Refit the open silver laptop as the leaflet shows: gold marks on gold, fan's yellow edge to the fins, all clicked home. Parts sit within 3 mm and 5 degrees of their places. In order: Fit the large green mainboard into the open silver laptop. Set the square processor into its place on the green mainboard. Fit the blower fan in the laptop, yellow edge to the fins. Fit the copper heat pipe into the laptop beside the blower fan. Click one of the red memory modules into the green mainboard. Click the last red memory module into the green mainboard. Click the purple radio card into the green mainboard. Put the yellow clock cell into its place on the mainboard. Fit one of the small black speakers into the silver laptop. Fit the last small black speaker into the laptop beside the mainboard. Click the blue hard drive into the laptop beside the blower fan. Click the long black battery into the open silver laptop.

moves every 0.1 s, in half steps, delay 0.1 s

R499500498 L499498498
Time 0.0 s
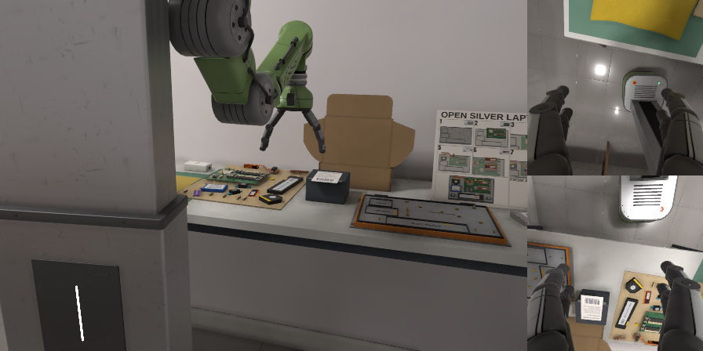C515 R516549518500600500401500515126t518426647i518574647m482574647r482426647e487515452 L365550534500600500599500485126t518574647i518426647m482426647r482574647e388514465

R492498507 L495494507
R484496521 L487488521500498500500
R472496539e507488524 L475480544500496500500e493496520
R458496556 L464472562500496500500
R444494567 L458468568500496500500
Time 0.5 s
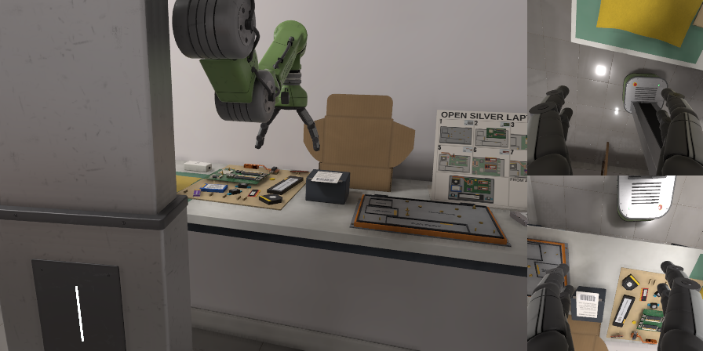C515 R511549524500600500401500515126t518426647i518574647m482574647r482426647e488514455 L362547540500600500599500486126t518574647i518426647m482426647r482574647e386512470

R431492569 L464472558500496500500
R418488558 L473478541
R410488540 L482484524503498501500
R406488513 L490488510503498501500
R404486486
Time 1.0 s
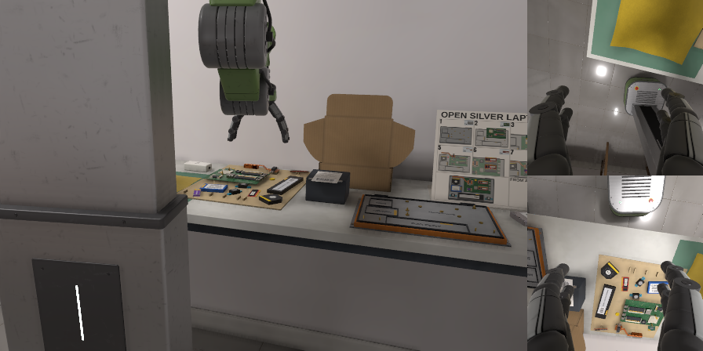C515 R491547539501600499401501515126t518426647i518574647m482574647r482426647e487512467 L354541553500600500599500489126t518574647i518426647m482426647r482574647e380506485

R410488459
R418490441
R427492429
R435492419
R445492416
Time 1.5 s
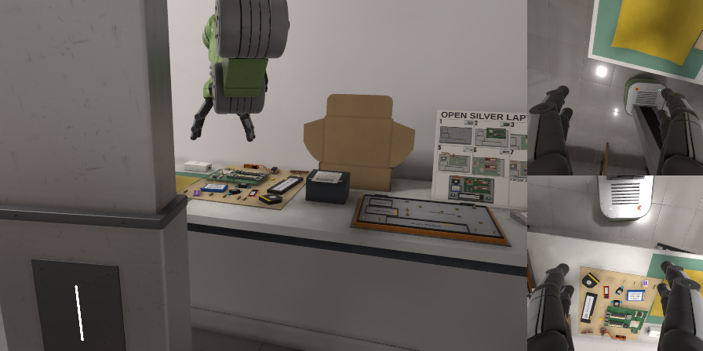C515 R469544527501600500401501515126t518426647i518574647m482574647r482426647e484510458 L354541553500600500599500490126t518574647i518426647m482426647r482574647e380506486

R453494418
R461496428
R470496439
R480496454
R487498469
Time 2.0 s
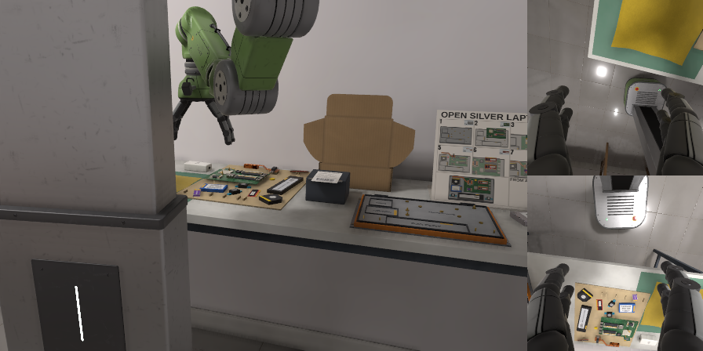C515 R458543509500600501401500515126t518426647i518574647m482574647r482426647e488509445 L354541553500600500599500490126t518574647i518426647m482426647r482574647e380506486

R495500482
R498500492
hold
hold
hold
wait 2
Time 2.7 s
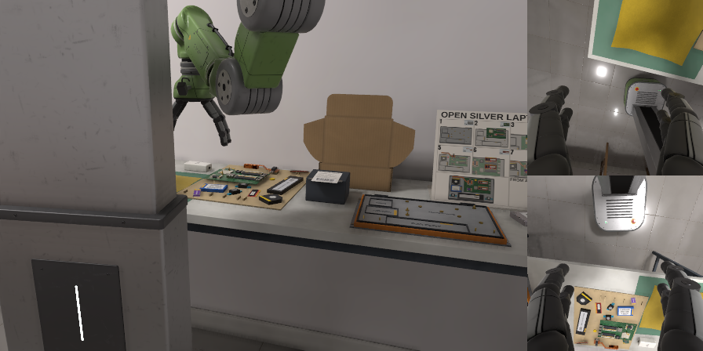C515 R456543506500600500401500515126t518426647i518574647m482574647r482426647e490508443 L354541553500600500599500490126t518574647i518426647m482426647r482574647e380506486

hold
hold
R502498496 L500498496
L501498495
hold
R501500497
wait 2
B503501499
B511503495
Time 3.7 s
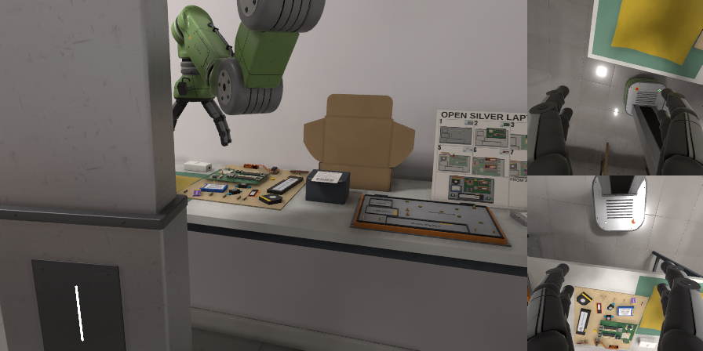C515 R456543506500600500401500515126t518426647i518574647m482574647r482426647e490508442 L354541552500600500599500490126t518574647i518426647m482426647r482574647e380506485

B522505489
B533508484
B542510480
B550511477
B555512475
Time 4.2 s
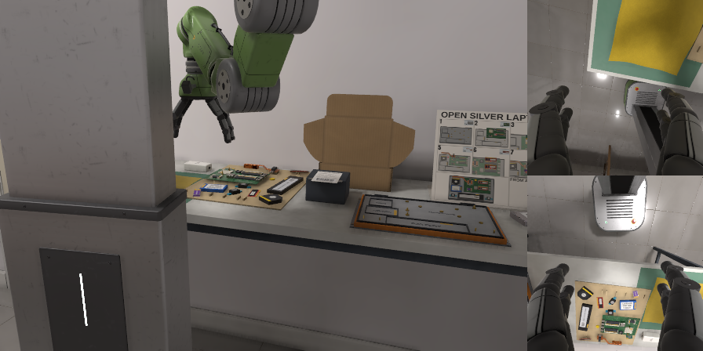C515 R458543517500600500402500519126t518426647i518574647m482574647r482426647e489508453 L358540567500600501599500485126t518574647i518426647m482426647r482574647e381506501

B557513474
B556513473
B554512474
B549511476
B543510480
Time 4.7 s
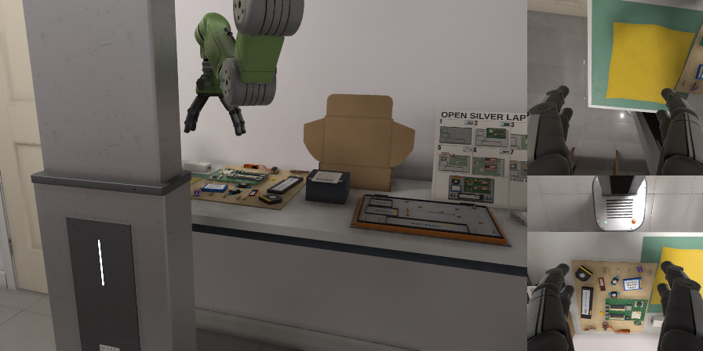C515 R464543543500600500404500528126t518426647i518574647m482574647r482426647e489508477 L368541602500600500597500477126t518574647i518426647m482426647r482574647e386506535

B535508484
B524506489
B513503493
hold
hold
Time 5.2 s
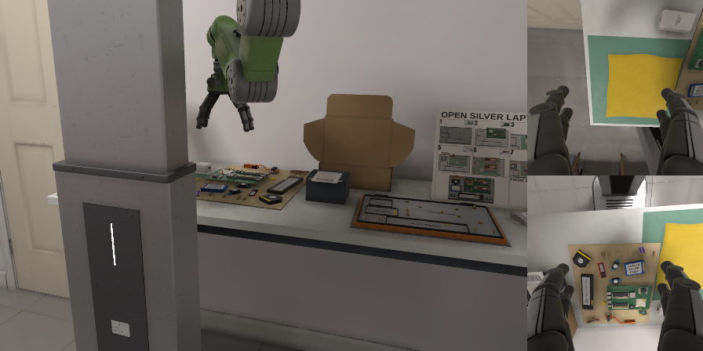C515 R469543561500600499406500534126t518426647i518574647m482574647r482426647e490508491 L377541626500600500596500471126t518574647i518426647m482426647r482574647e391506554

hold
hold
hold
hold
hold
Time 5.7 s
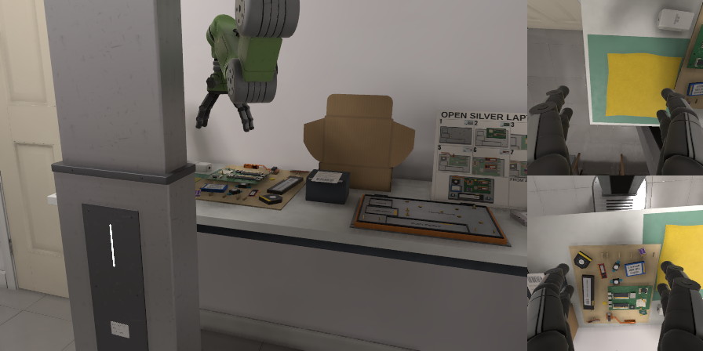C515 R469543559500600500406500534126t518426647i518574647m482574647r482426647e490508491 L378540624500600500596500471126t518574647i518426647m482426647r482574647e391506554

hold
hold
hold
R500500497
R500508500e498508501 L500508500e501508502
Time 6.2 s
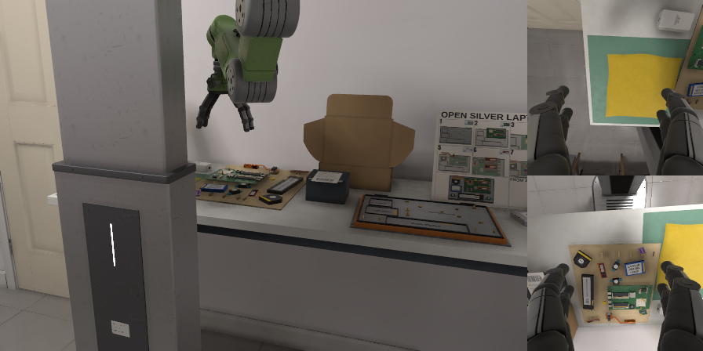C515 R469543560500600500406500534126t518426647i518574647m482574647r482426647e490508491 L378541625500600500596500471126t518574647i518426647m482426647r482574647e391506554

R500522500e500522500 L500522500e500522500
R502536499e500538500 L502538499e500538500
R502548499e500548500 L502548499e500550500
R500558497e500558500 L500556497e500556500
R500554497e500554500 L500552497e500552500
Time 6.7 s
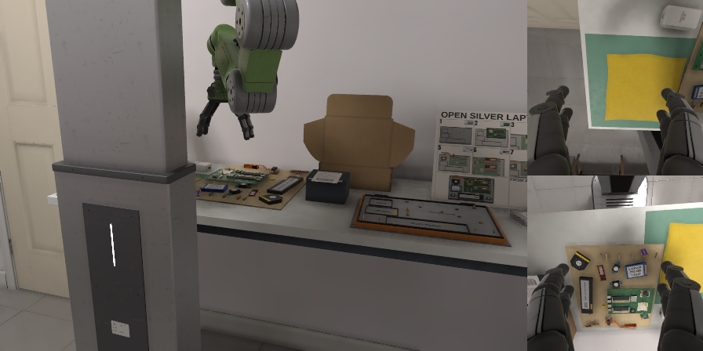C515 R469550560500600500406500534126t518426647i518574647m482574647r482426647e490516491 L378548625500600500596500471126t518574647i518426647m482426647r482574647e391514554

R500548497e500548500 L500548497e500548500
R502542499e500544500 L500542497e500544500
R500542497e500544500 L500542497e500544500
R500542497e500544500 L500542497e500544500
R500538497e500540500 L502538499e500540500
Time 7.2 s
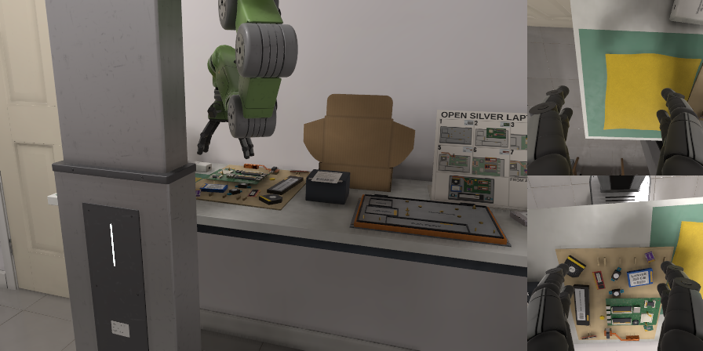C515 R469564560500600500406500534126t518426647i518574647m482574647r482426647e490529491 L378561625500600500596500471126t518574647i518426647m482426647r482574647e391526554

R502528499e500532500 L502526499e500532500
R502514499e500516500 L500512497e498516501
R500504497
hold
hold
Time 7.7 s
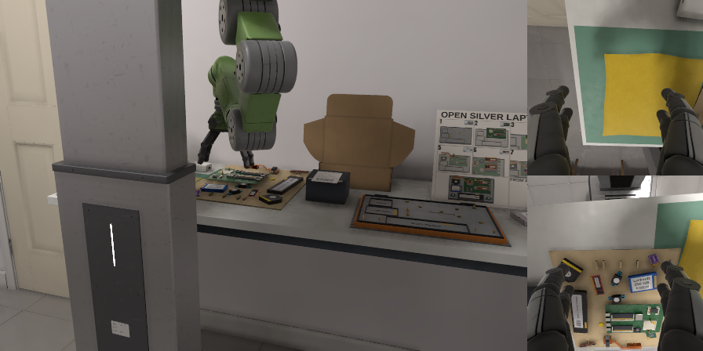C515 R469570560500600500406500534126t518426647i518574647m482574647r482426647e490535491 L378567625500600500596500471126t518574647i518426647m482426647r482574647e391533554

hold
R497500518t500502500i500498500m500498500r500502500
R497502542t500508500i500492500m500492500r500508500e487494537
R495506571t500512500i500488500m500488500r500512500
R492508592t500511500i500489500m500489500r500511500
R489508610t500508500i500489500m500489500r500511500
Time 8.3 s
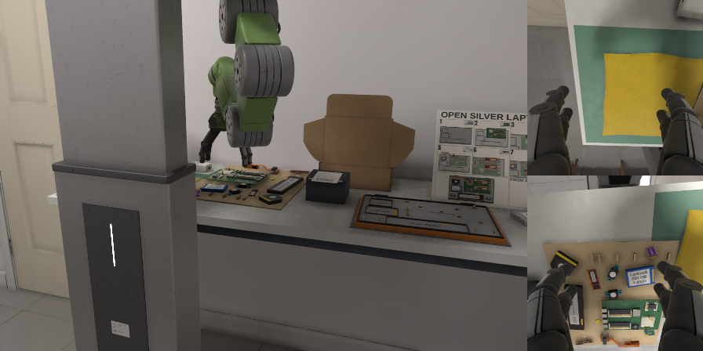C515 R469570568500600500406500534116t518434647i518566647m482566647r482434647e488534499 L378567625500600500596500471126t518574647i518426647m482426647r482574647e391533554

R489508618t500506500i500489500m500489500r500511500
R488508621t500505500i500489500m500489500r500511500
R490508620t500505500i500489500m500489500r500511500
R490510620t500507500i500489500m500489500r500511500 L500498497
R489514618t500508500i500489500m500489500r500511500
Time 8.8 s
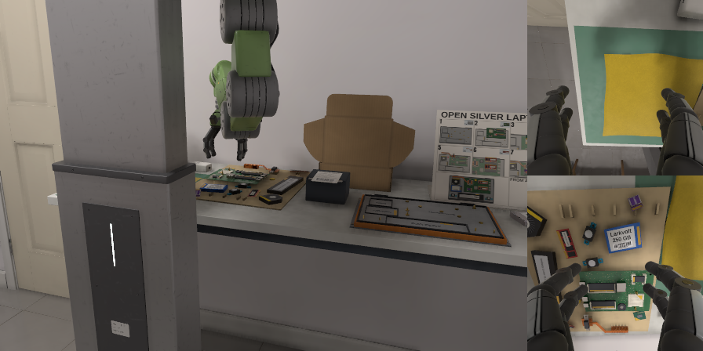C515 R466573599500600498406501534089t518445647i518550647m482550647r482450647e481534528 L378567625500600500596500471126t518574647i518426647m482426647r482574647e391533554

R490520611t500509500i500489500m500489500r500511500
R493526599t500509500i500488500m500488500r500512500
R493534575t500509500i500488500m500488500r500512500
R495538549506502500500t500508500i500489500m500489500r500511500
R498536525t500511500i500494500m500494500r500506500
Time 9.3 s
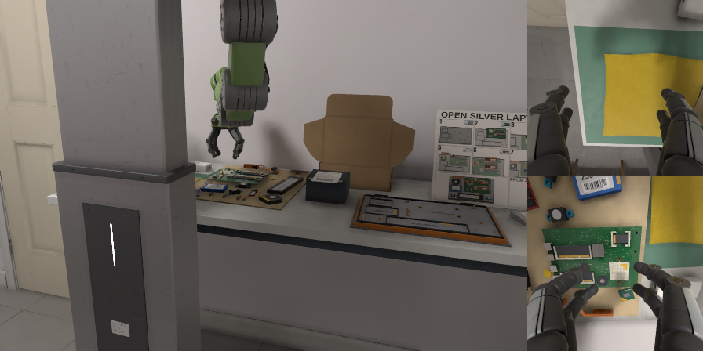C515 R464579626500600498406501534059t518458647i518533647m482533647r482467647e477531552 L378567625500600500596500471126t518574647i518426647m482426647r482574647e391533554

R501526507t500512499i500496499m500496499r500504499
R500514497t500504499i500493498m500493498r500507498
Rt500515495i500475491m500475491r500525491e502470499
Rt500504500i500501500m500501500r500499500e500468500
R502500499t500510498i500491497m500491497r500509497
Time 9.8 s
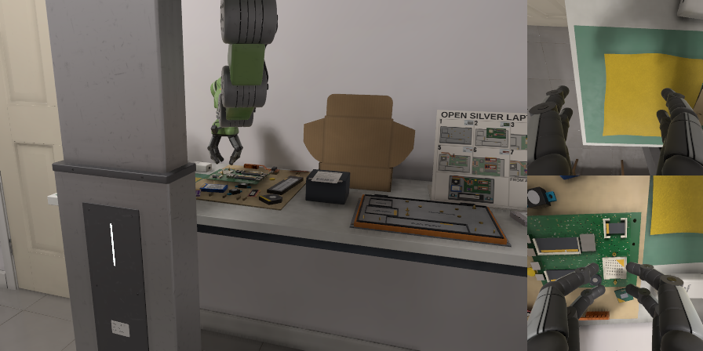C515 R463585630500600500406500535032t518472646i518519645m482519645r482481645e477532554 L378567625500600500596500471126t518574647i518426647m482426647r482574647e391533554

Rt500497502i500513504m500513504r500487504
hold
hold
Rt500498501
R500502497e500510506
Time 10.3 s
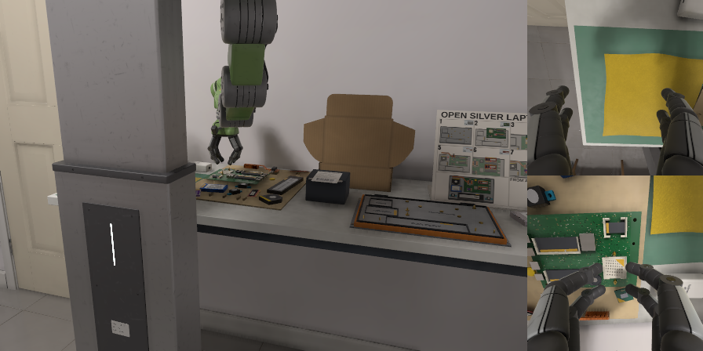C515 R463585630500600501406500535033t518475646i518524646m482524646r482476646e477532554 L378567625500600500596500471126t518574647i518426647m482426647r482574647e391533554

R500514497498500501500
R502528499
R503530497
R502526496
R500518497
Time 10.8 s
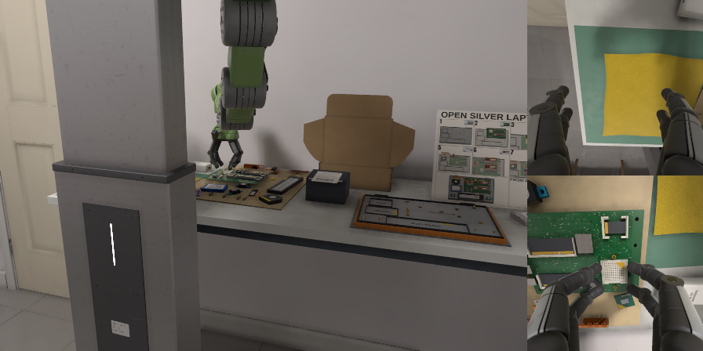C515 R463590630500600500406500535035t518474647i518525646m482525646r482475646e477534554 L378567625500600500596500471126t518574647i518426647m482426647r482574647e391533554

R500512497
hold
hold
Rt500503500i500498500m500498500r500502500
Rt500505500i500495500m500495500r500504500
Rt500505500
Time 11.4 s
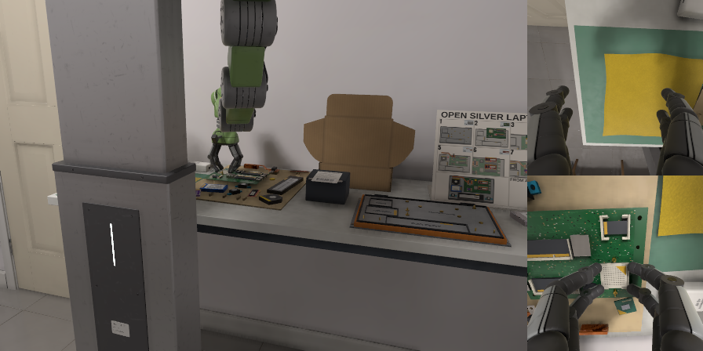C515 R463593630500600500406500535034t518475647i518525646m482525646r482475646e477535554 L378567625500600500596500471126t518574647i518426647m482426647r482574647e391533554

Rt500505500i500495500m500495500r500504500
Rt500505500i500501500m500499500r500499500
R503500497t500503499i500495499m500495499r500505499
Rt500511495i500483494m500483494r500516494
Rt500518492i500473488m500473488r500527489
Rt500521491i500469486m500469486r500530487
hold
R502496499
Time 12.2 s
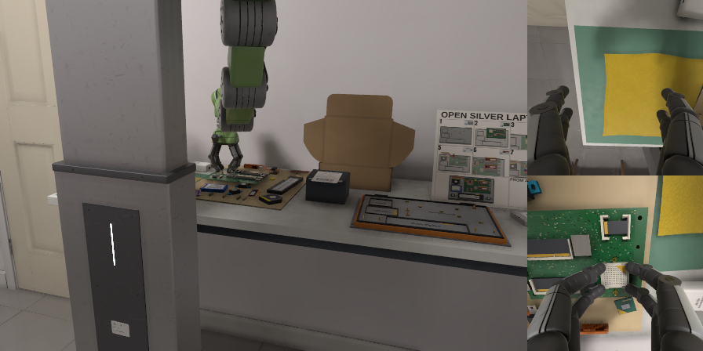C515 R463593630500600500406500535027t518479647i518523647m482523647r482477647e477535554 L378567625500600500596500471126t518574647i518426647m482426647r482574647e391533554

R502490499
R502480499
R500472497
R500468497
R500466497
R500470497
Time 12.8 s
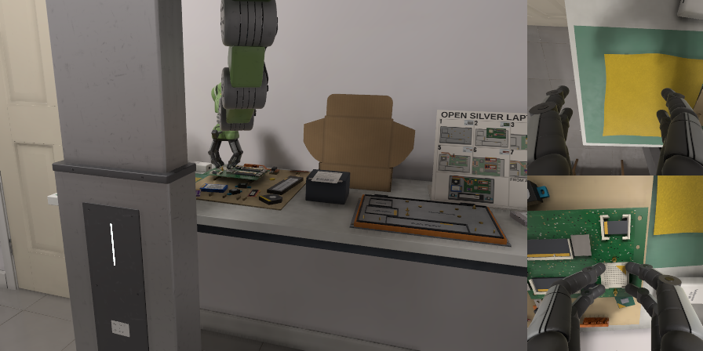C515 R463588630499600500406499535027t518479647i518523647m482523647r482477647e477534554 L378567625500600500596500471126t518574647i518426647m482426647r482574647e391533554

R500480497
R502488499
R502492499499498498500
hold
hold
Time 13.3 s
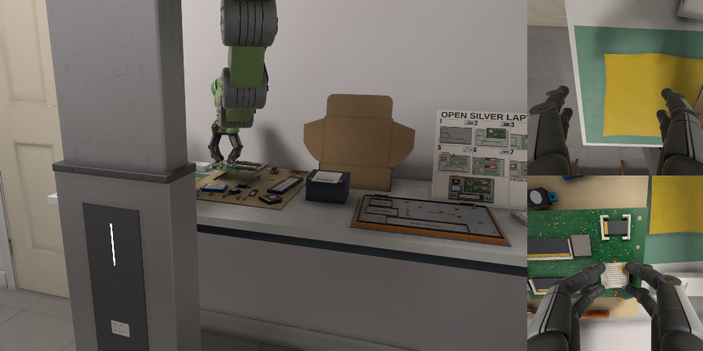C515 R463584630500600500406500534027t518479647i518523647m482523647r482477647e477532555 L378567625500600500596500471126t518574647i518426647m482426647r482574647e391533554

R509480487
R520462475
R540452452
R560452432
R584460420
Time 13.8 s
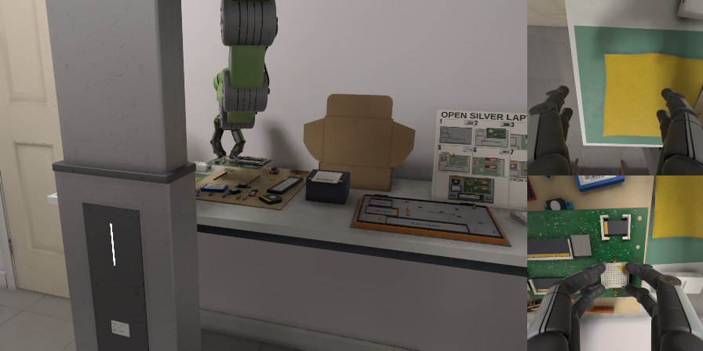C515 R467578625500600500406500534027t518479647i518523647m482523647r482477647e479533551 L378568625500600500596500471126t518574647i518426647m482426647r482574647e391533554

R598470418
R609480419
R615486425497498500500
R617492428
R617494431
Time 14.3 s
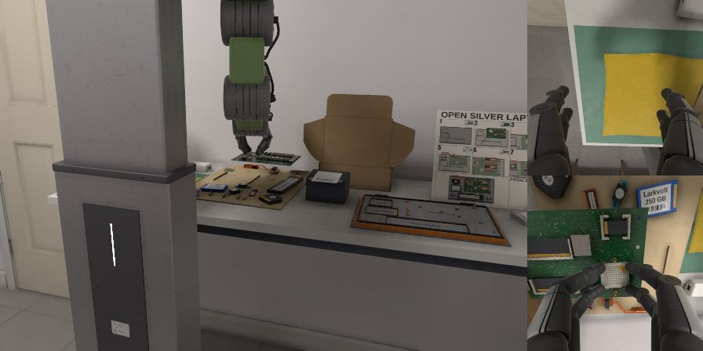C515 R492571605499600501406499533027t518479647i518523647m482523647r482477647e489534532 L378567625500600500596500471126t518574647i518426647m482426647r482574647e391533554

R620496431
R620496431
R620498431499498498500
R620498434
R620500434
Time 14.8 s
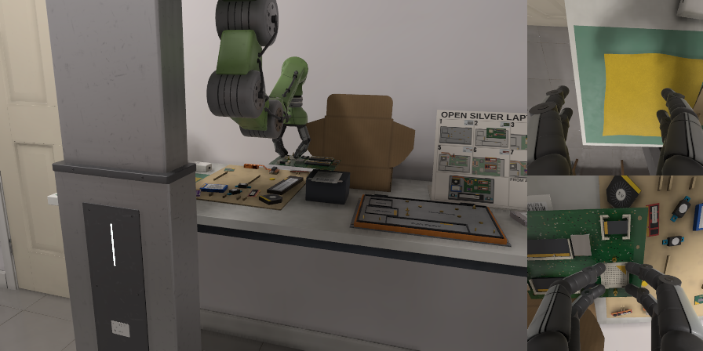C515 R519570589499600500406499533027t518479647i518523647m482523647r482477647e496533520 L378567625500600500596500471126t518574647i518426647m482426647r482574647e391533554

R620500434
R620500434499498496500
R621502432
R620504431
R621504432499500498500
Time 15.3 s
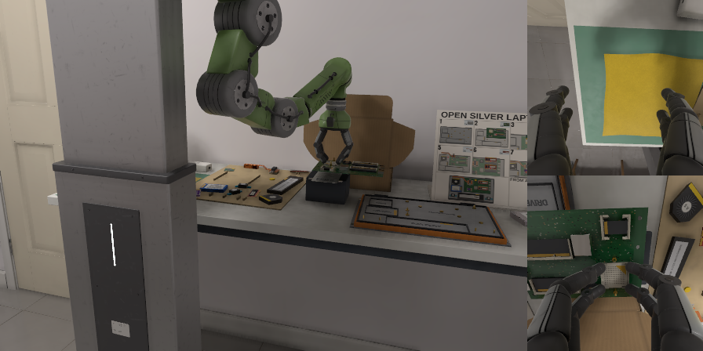C515 R553570570499600501405499531027t518479647i518523647m482523647r482477647e504531516 L378567625500600500596500471126t518574647i518426647m482426647r482574647e391533554

R618508432
R618510432
R617514431
R616518432
R607524434
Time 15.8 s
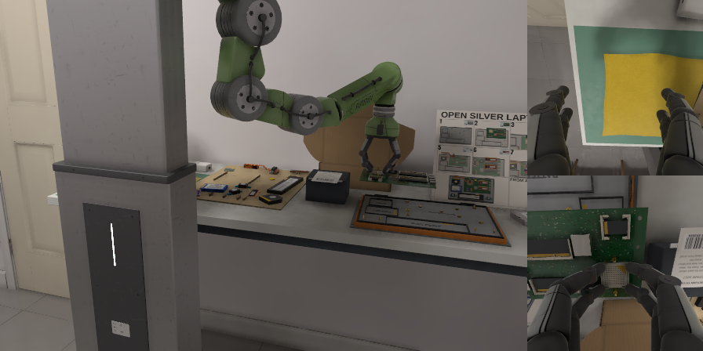C515 R584573553498600500405498531027t518479647i518523647m482523647r482477647e520529517 L378567625500600500596500471126t518574647i518426647m482426647r482574647e391533554

R597528440
R577532452
R556534464
R533530477
R515522487
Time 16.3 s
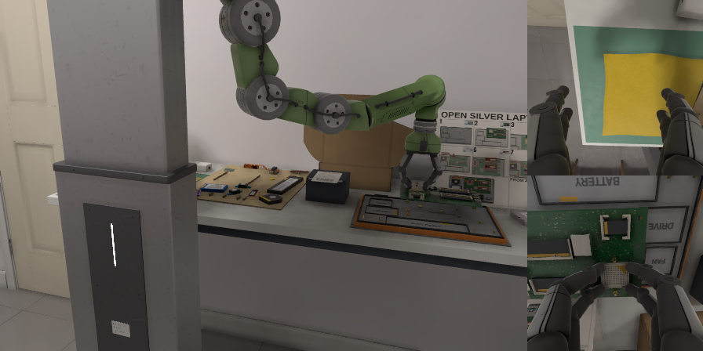C515 R607582540498600500405498531027t518479647i518523647m482523647r482477647e535528515 L378567625500600500596500471126t518574647i518426647m482426647r482574647e391533554

R503512495
hold
hold
hold
hold
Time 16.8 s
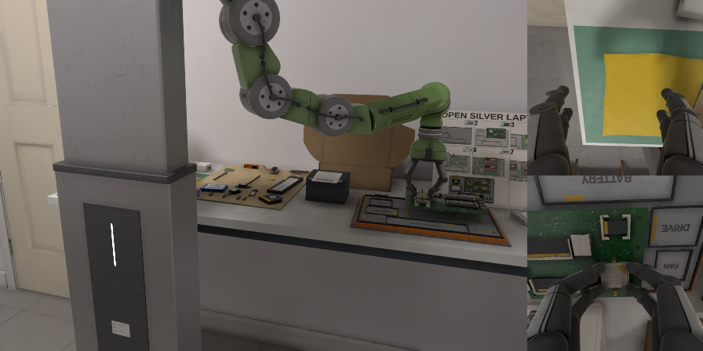C515 R609585538499600500405499531027t518479647i518523647m482523647r482477647e536529514 L378567625500600500596500471126t518574647i518426647m482426647r482574647e391533554

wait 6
R497494500
hold
R497496500
hold
hold
R497500500
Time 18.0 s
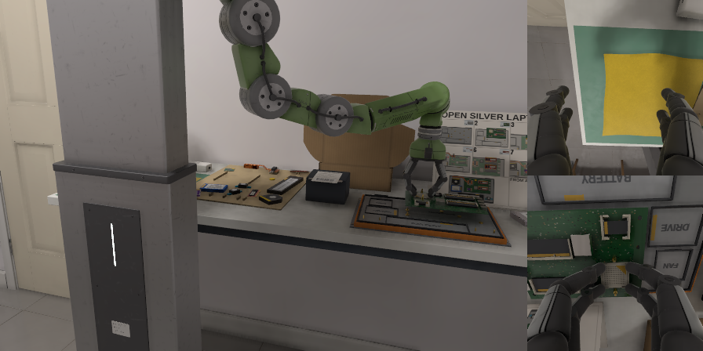C515 R609585538499600500405499531027t518479647i518523647m482523647r482477647e536529514 L378567625500600500596500471126t518574647i518426647m482426647r482574647e391533554

R496504501
R494506502
R496506501500498497500
R497510500
R497516500
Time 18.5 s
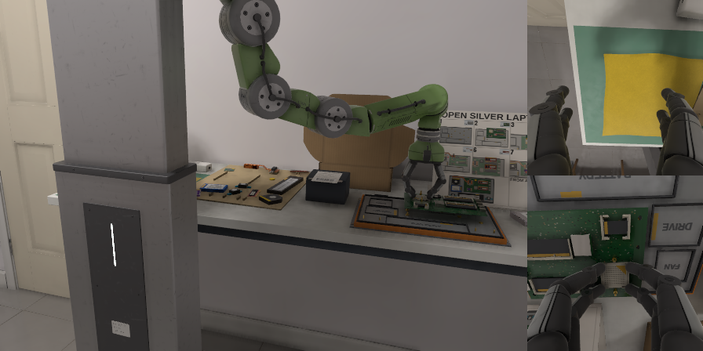C515 R608587539500600500405500530027t518479647i518523647m482523647r482477647e535530515 L378567625500600500596500471126t518574647i518426647m482426647r482574647e391533554

R497518500
R497516500
R499510498
R499506498
R499502498
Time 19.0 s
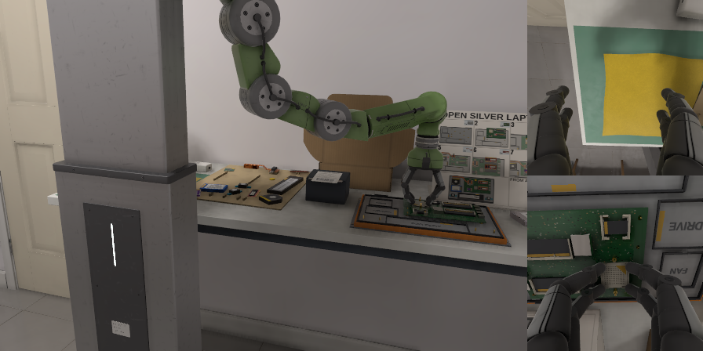C515 R608591539500600500405500530027t518479647i518523647m482523647r482477647e535532515 L378567625500600500596500471126t518574647i518426647m482426647r482574647e391533554

hold
hold
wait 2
R499504498504500502500
R499510498505500503500
R499518498505500506500
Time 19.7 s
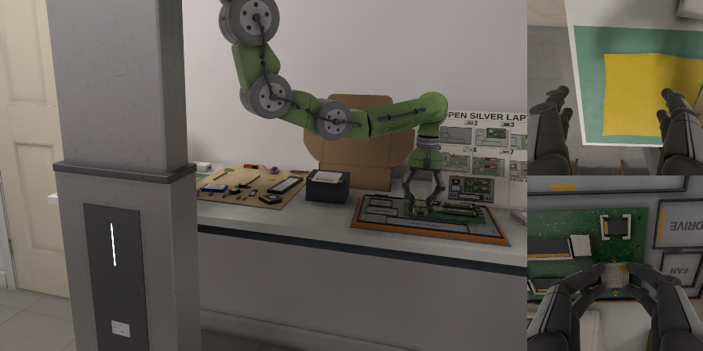C515 R608591539499600502405499530027t518480646i518523647m482523647r482477647e535532514 L378567625500600500596500471126t518574647i518426647m482426647r482574647e391533554

R497526500507500508500
R497532500508500509500
R497534500508500509500
R494534500
hold
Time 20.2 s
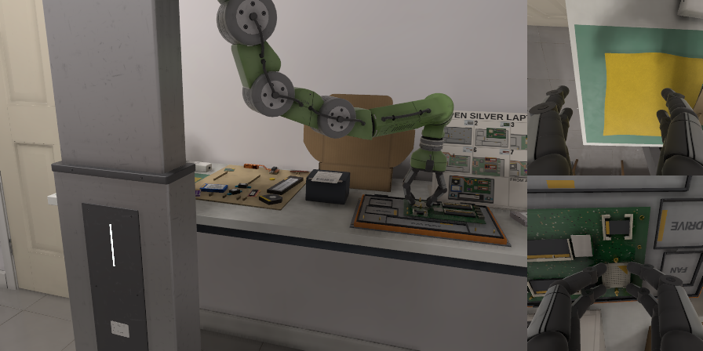C515 R609592539496600505405495530027t518481645i518525647m482525648r482478646e538531514 L377567624500600500596500471126t518574647i518426647m482426647r482574647e391533554

R493534501
hold
hold
R493524501498500501500
R493514501495500497500
R493506501495500494500
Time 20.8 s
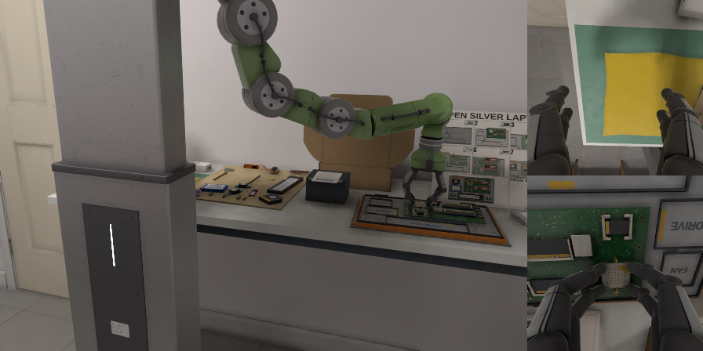C515 R609592539497600503405497530027t518481646i518524647m482524647r482478646e538531514 L377567625500600500596500471126t518574647i518426647m482426647r482574647e391533554

R494500502496500495500
R496496501497500497500
R497496500
hold
hold
hold
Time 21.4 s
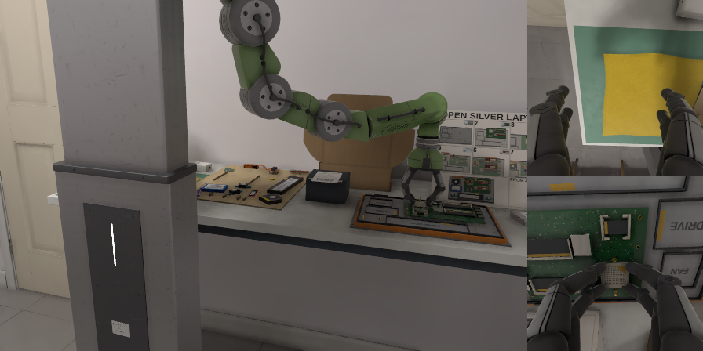C515 R608592539500600501405500530027t518479646i518523647m482523647r482477647e535532514 L378567625500600500596500471126t518574647i518426647m482426647r482574647e391533554

R497496500500500500500t500519492i500472488m500472488r500528488
R497494500t500510496i500483494m500484494r500516494
R497492500t500499500i500498499m500498499r500503499
R497490500t500495500i500503500m500503500r500498500
R497486500t500494500i500504500m500504500r500497500
R496484498i500504500m500504500
